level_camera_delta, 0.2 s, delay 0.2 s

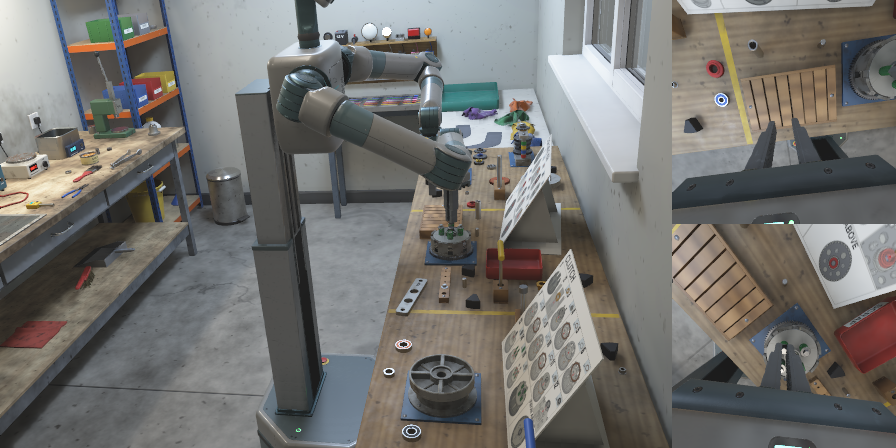R 290 840 1901, 0 100 0, 55 0 -84, 9. L 261 825 2123, 0 100 0, -19 0 -98, 29. Base. Camera 953, -4 40 92, 100 10 0

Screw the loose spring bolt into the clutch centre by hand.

R500501499499622500491 L500500500 B500500500
